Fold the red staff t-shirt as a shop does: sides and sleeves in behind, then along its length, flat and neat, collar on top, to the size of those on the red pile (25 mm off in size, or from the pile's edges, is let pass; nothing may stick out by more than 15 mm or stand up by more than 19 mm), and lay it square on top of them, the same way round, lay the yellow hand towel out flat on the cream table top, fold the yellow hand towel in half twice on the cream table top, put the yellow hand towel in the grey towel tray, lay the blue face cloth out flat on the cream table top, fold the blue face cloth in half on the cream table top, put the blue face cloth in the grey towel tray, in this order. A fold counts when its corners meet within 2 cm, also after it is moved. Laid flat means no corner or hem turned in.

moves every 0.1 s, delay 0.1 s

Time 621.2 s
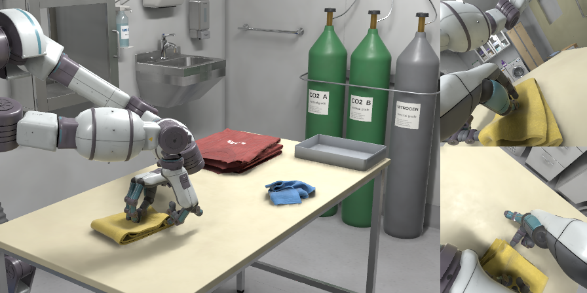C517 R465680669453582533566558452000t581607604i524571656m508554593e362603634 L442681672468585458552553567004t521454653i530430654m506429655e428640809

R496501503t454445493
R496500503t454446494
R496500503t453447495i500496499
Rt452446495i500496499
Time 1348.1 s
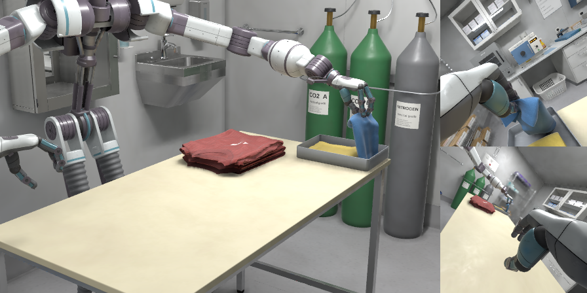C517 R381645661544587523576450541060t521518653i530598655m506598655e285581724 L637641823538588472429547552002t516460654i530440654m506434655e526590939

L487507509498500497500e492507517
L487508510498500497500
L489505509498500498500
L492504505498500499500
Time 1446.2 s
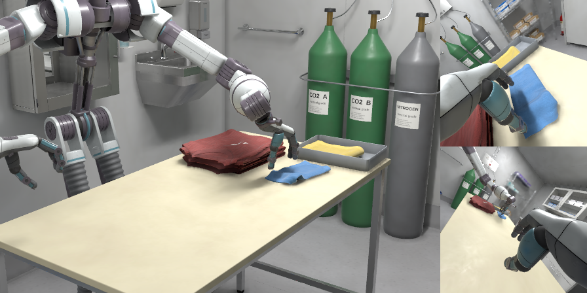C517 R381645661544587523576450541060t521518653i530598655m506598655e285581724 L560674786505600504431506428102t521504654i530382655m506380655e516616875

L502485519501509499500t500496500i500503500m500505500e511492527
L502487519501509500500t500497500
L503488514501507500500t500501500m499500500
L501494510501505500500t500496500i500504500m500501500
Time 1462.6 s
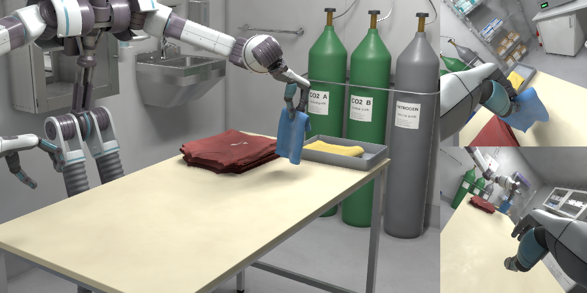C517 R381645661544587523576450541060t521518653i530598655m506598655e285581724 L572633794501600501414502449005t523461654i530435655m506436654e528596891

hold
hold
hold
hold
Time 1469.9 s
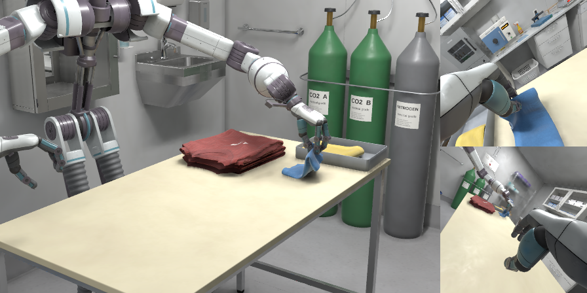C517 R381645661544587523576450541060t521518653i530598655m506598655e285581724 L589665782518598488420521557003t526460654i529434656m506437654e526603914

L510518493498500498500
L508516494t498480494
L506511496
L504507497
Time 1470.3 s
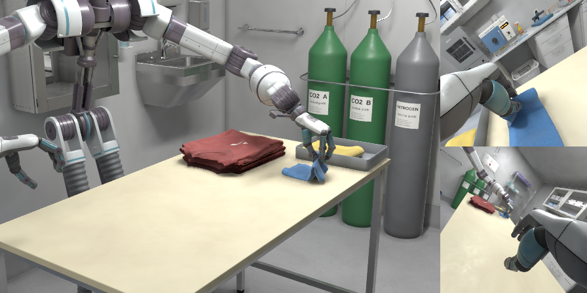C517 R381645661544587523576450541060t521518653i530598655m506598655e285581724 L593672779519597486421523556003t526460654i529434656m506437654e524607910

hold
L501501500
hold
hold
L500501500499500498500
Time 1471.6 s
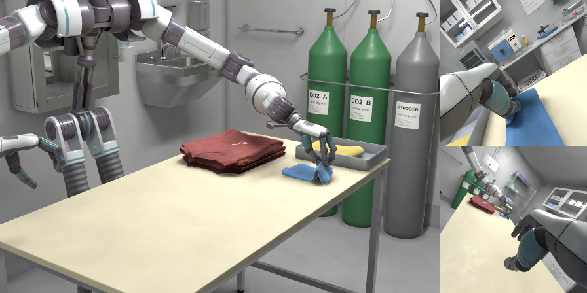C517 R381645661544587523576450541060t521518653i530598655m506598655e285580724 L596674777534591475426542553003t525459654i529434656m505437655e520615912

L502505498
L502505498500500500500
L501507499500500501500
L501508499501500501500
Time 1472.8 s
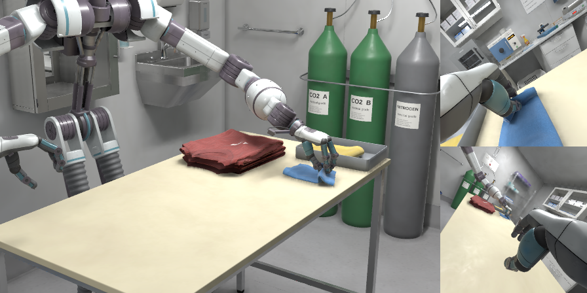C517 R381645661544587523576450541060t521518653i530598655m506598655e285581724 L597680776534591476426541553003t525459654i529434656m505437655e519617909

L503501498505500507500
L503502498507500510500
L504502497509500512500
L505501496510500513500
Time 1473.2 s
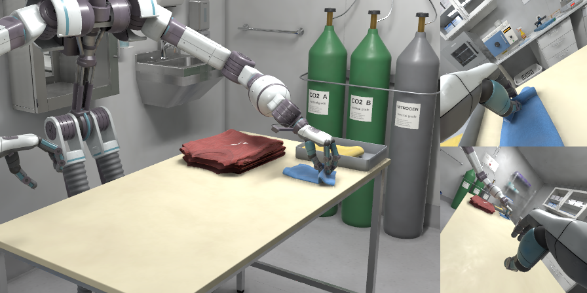C517 R381645661544587523576450541060t521518653i530598655m506598655e285581724 L598681775522596484421527556003t525459654i529434656m505437654e523610902

L504501496509501513500
L504501498508501511500e507484478
L503500498506500508500m501505498e504488481
L502500499504500506500
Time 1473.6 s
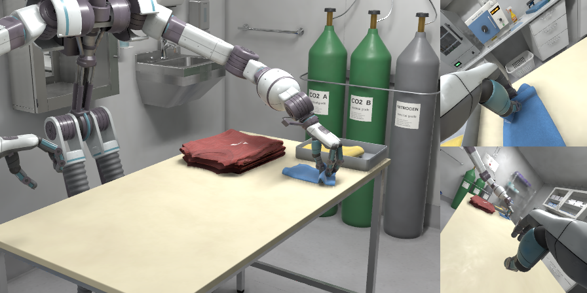C517 R381645661544587523576450541060t521518653i530598655m506598655e285581724 L599682774505600496419506559003t525460654i529435656m506438654e526604893

L501499499502500503500
Lt498478493
hold
hold
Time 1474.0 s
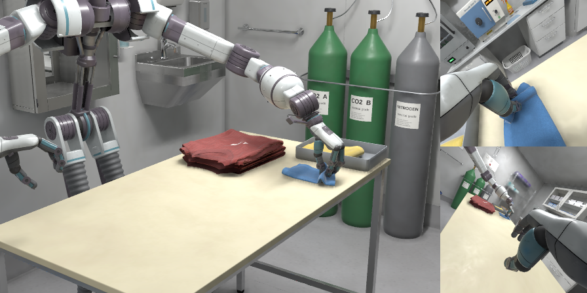C517 R381645661544587523576450541060t521518653i530598655m506598655e285581724 L599682774501600499419501558003t525460654i529435656m506438654e526603891

hold
L500502500
L500503500
L500504500
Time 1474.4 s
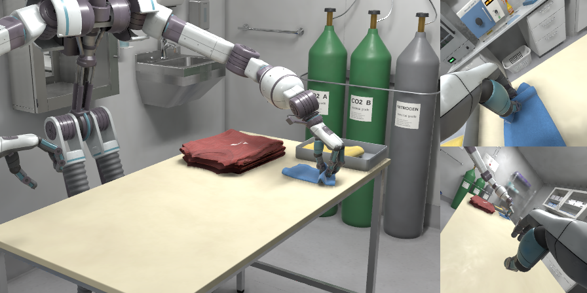C517 R381645661544587523576450541060t521518653i530598655m506598655e285581724 L599682774501600499419501558003t525460654i529435656m506438654e525603891

L500505500
L500506500
L500506501
L500500500
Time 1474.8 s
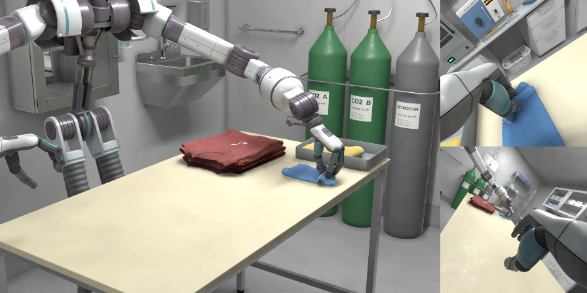C517 R381645661544587523576450541060t521518653i530598655m506598655e285581724 L599683774501600499419502558003t525460654i529435656m506438654e525604890

hold
hold
hold
L501500501
hold
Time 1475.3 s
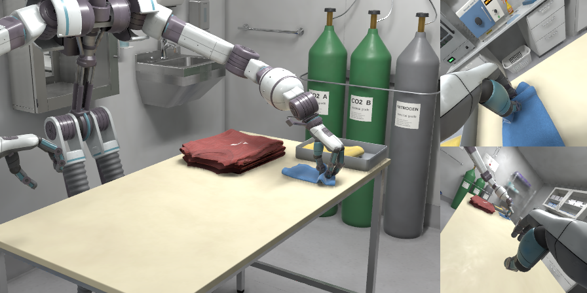C517 R381645661544587523576450541060t521518653i530598655m506598655e285581724 L599683774501600499419501558003t525460654i529435656m506438654e525604890

hold
hold
L500502500
hold
hold
L501502500
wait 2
L500502501
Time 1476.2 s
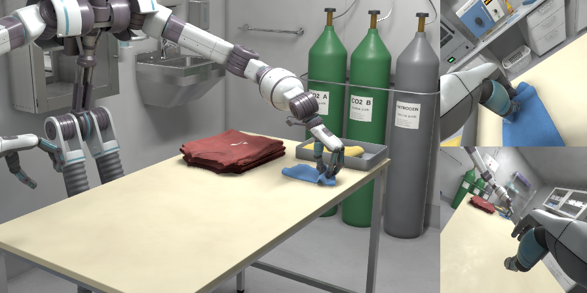C517 R381645661544587523576450541060t521518653i530598655m506598655e285581724 L599683774501600499419501558003t525460654i529435656m506438654e525604890

Lt497486495i501507497m500497499
Lt496504498i501486501m499483501
Lt496520499i501470500m500471501
Lt496525500i500472500m500468501
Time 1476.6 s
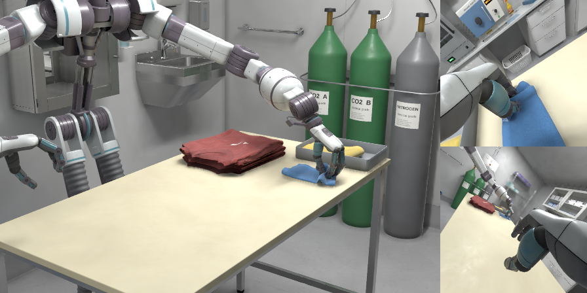C517 R381645661544587523576450541060t521518653i530598655m506598655e285581724 L599683774501600499419501558013t524461653i530428656m506428654e525604890

Lt498523499i499479497m500475499
Lt499515499i499483497m500482499
Lt500509499i499487497m500489499
Li500491499
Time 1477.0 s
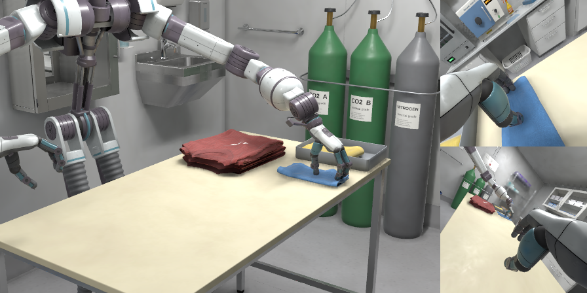C517 R381645661544587523576450541060t521518653i530598655m506598655e285581724 L599684774501600499419501558073t521489652i529396653m506395653e525604890

L500501499t500495501i500500501
L500502499t501486500i501509502m500504501
L500502500t501480499i500514501m500507501
L500503500t501480498i500514500m500508500
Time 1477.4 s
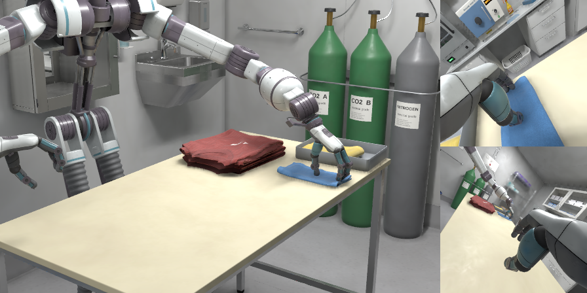C517 R381645661544587523576450541060t521518653i530598655m506598655e285581724 L599684774501600499419501558063t521481653i530399654m506395654e525604890

Lt501488499
Lt500495500m500504500
Lt500501501m500503501
L500503501m500503501
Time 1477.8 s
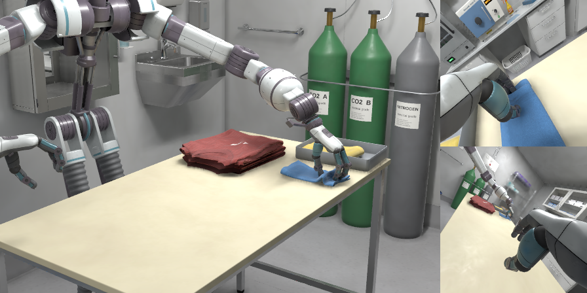C517 R381645661544587523576450541060t521518653i530598655m506598655e285581724 L599684774501600499419502558040t522467652i529409654m506403654e525605890

Lt500502500
Lm500502500
Lt499503501
Lt499503501i500500501
Lt499503501
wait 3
L500502500
hold
L500503500
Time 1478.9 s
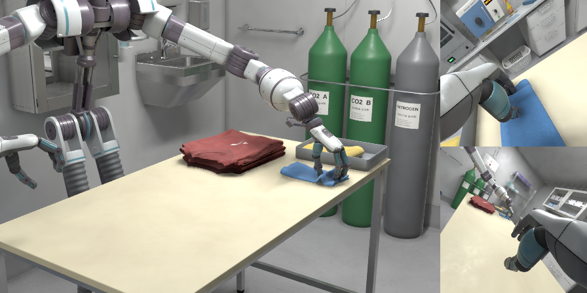C517 R381645661544587523576450541060t521518653i530598655m506598655e285581724 L599684774501600499419502558042t521470653i529410655m506405654e525605890

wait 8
L500500500
L500498500
L500494500
L500490500
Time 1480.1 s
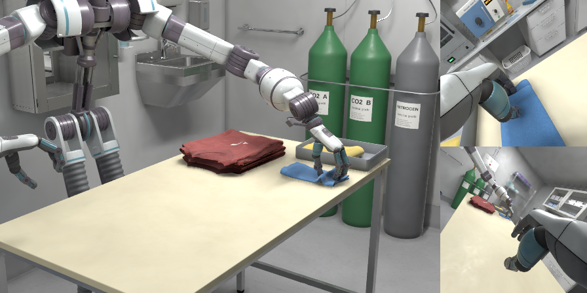C517 R381645661544587523576450541060t521518653i530598655m506598655e285581724 L599683774501600499419502558042t521470653i529410655m506405654e525605890

L500487500
L500486501t500507500i500497499m500501500
L501486503t500510500i500494499m500497500
L502485506t500511500i500492500m500495500
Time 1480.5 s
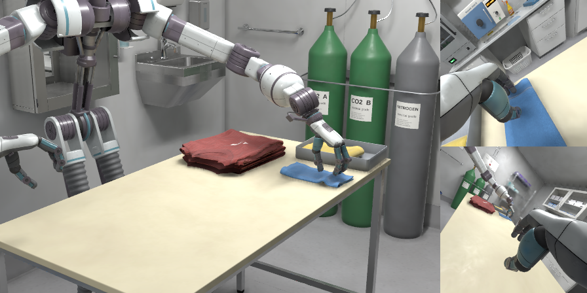C517 R381645661544587523576450541060t521518653i530598655m506598655e285581724 L599678774501600499419502558044t521472653i529409655m506406654e526603892

L502483509500500500500
L504480513
L505480514499500499500
L505482514e505490516
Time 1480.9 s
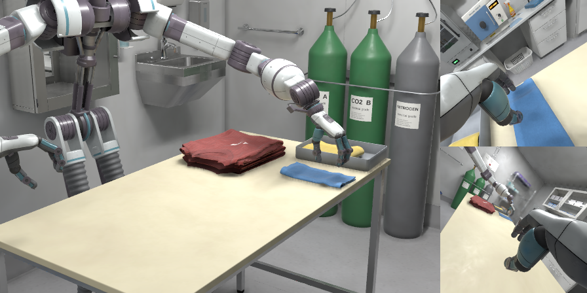C517 R381645661544587523576450541060t521518653i530598655m506598655e285581724 L600671778502600499419502558061t521483653i529401655m506401654e528600897

L503488511
L503491507
L501497503
hold
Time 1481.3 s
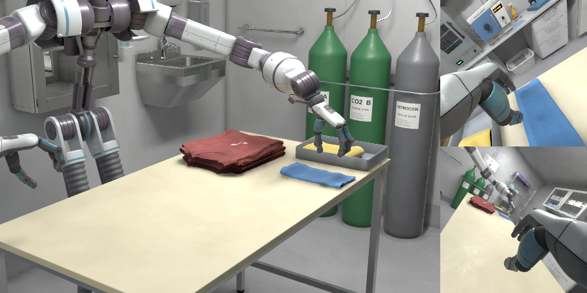C517 R381645661544587523576450541060t521518653i530598655m506598655e285581724 L602664783503600498419503558061t521483653i529401655m506401654e529596903

hold
hold
L499500503499501499500
L498499506499503499500
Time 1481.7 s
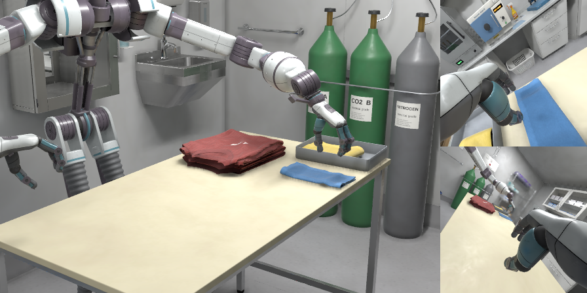C517 R381645661544587523576450541060t521518653i530598655m506598655e285581724 L602664783503600498419503558061t521483653i529401655m506401654e529596903

L497498510498506498500
L495497512496509497500
L493497516495511496500
L493497519494512496500
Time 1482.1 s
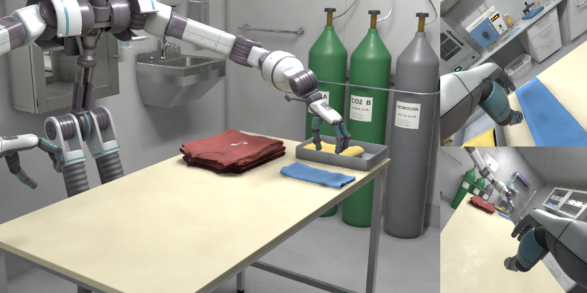C517 R381645661544587523576450541060t521518653i530598655m506598655e285581724 L600663787506600493426509566061t521483653i529401655m506401654e529596910

L493497520494513495500
L493498520494513495500
L492499520494514496500
L493499519494514496500
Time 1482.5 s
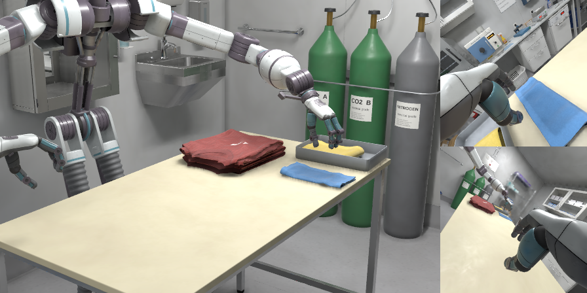C517 R381645661544587523576450541060t521518653i530598655m506598655e285581724 L597661796513598482444522580061t521483653i529401655m506401654e527595929

L493501518494514497500e497488526
L494502518493514497500
L496501517493513498500
L496504516494511499500e492508516
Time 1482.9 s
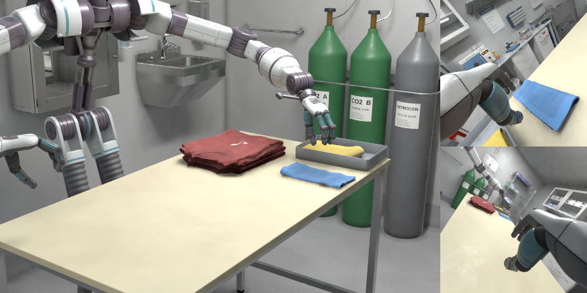C517 R381645661544587523576450541060t521518653i530598655m506598655e285581724 L594661803514595472460531586061t521483653i529401655m506401654e526591937

L497503514494511499500e488521514
L497504514493512499500e485530511
L497504515492513499500e483534508
L496504516492514499500
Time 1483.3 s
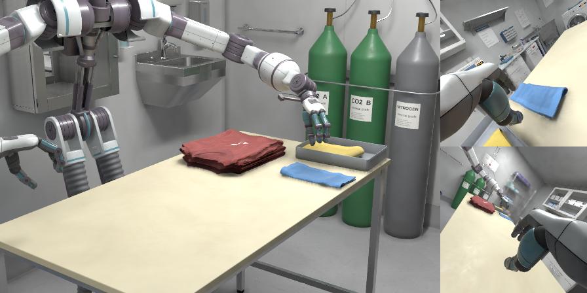C517 R381645661544587523576450541060t521518653i530598655m506598655e285581724 L593662809510591461476540588061t521483653i529401655m506401654e521598943

L496505516492514499500
L497504514492513499500
L497504512493512500500
L498504509495509500500
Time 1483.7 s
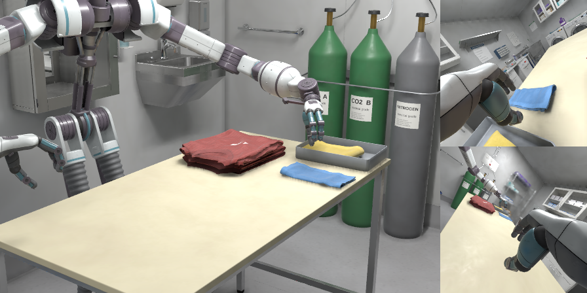C517 R381645661544587523576450541060t521518653i530598655m506598655e285581724 L591664816502585448497552585061t521483653i529401655m506401654e514612944

L499503505497505500500
hold
L499500500500501500500
hold
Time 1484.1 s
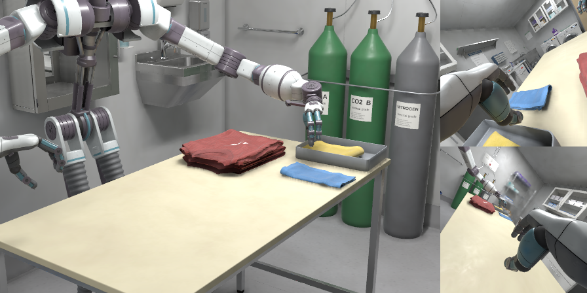C517 R381645661544587523576450541060t521518653i530598655m506598655e285581724 L590664817500584446501554584061t521483653i529401655m506401654e513614943

L500500500
L501501499t500498500i500502500m500502500
L501500497501498501500
L502500493503495501500
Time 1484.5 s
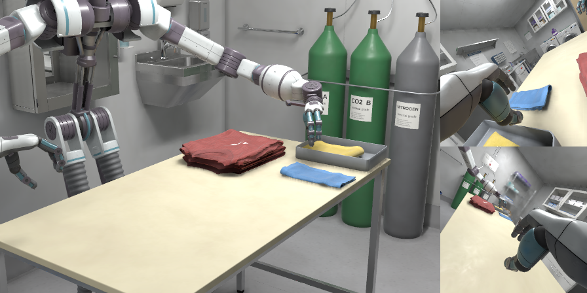C517 R381645661544587523576450541060t521518653i530598655m506598655e285581724 L590664816500584446501554584059t521482653i529402655m506402654e514614943

L503500488506491501500
L503499483507488501500
L504498481508486501500e513476499
L505499480508486501500e516471495
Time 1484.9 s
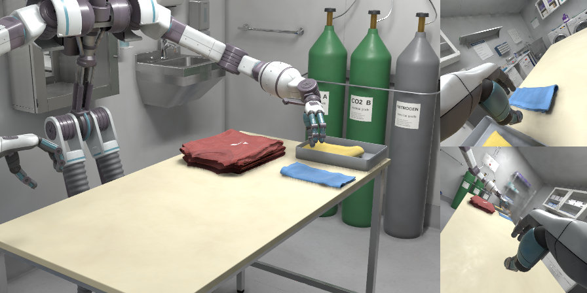C517 R381645661544587523576450541060t521518653i530598655m506598655e285581724 L592664811505588454487547588058t521481653i529403655m506403654e516610943

L506498480508486501500
L505500481508486502500
L506498481507487502500
L505498481506488502500
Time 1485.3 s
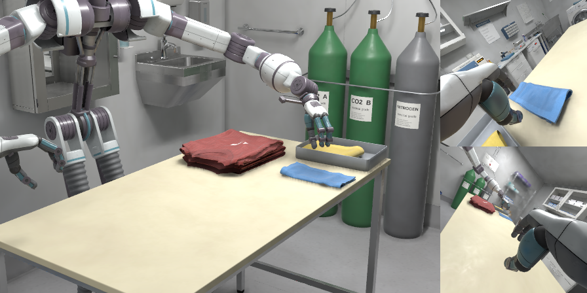C517 R381645661544587523576450541060t521518653i530598655m506598655e285581724 L595664802511594468465534587058t521481653i529403655m506403654e525595936

L505499480506488502500e507497479
L506500479507487502500e504508476
L507502478507487503500
L508502477506487503500
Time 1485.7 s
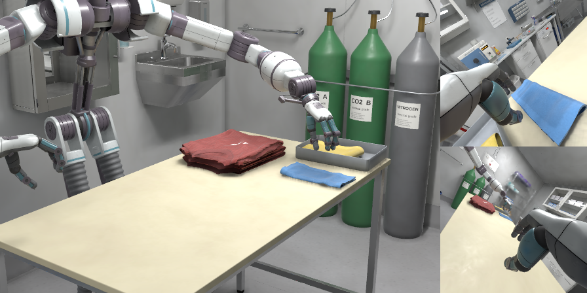C517 R381645661544587523576450541060t521518653i530598655m506598655e285581724 L597664794512597477451526583058t521481653i529403655m506403654e527595929

L508504477506488504500
L507507476506488504500
L507509476506489504500
L506511477506489504500
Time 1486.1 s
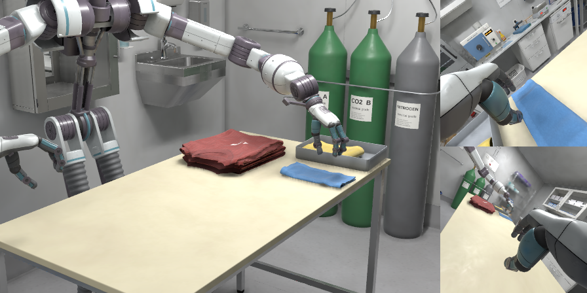C517 R381645661544587523576450541060t521518653i530598655m506598655e285581724 L600667785509599487435515575058t521481653i529403655m506403654e528598915

L505511479505490504500
L505511482505491504500
L504512486504493503500
L503512489503494502500
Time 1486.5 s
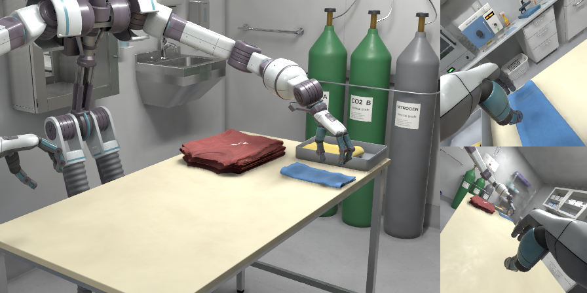C517 R381645661544587523576450541060t521518653i530598655m506598655e285581724 L603671776503600496425505566058t521481653i529403655m506403654e528600898

L502512492502495501500
L502512494501496500500e498501486
L501513497501497500500
L501511498501498500500
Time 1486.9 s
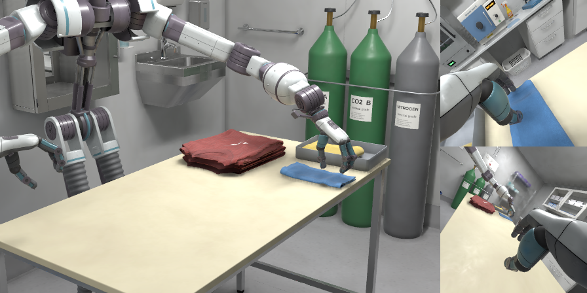C517 R381645661544587523576450541060t521518653i530598655m506598655e285581724 L603677773501600498420502560058t521481653i529403655m506403654e526602889

L501511498
L500508497500499500500
L500504499
L500501500500499500500
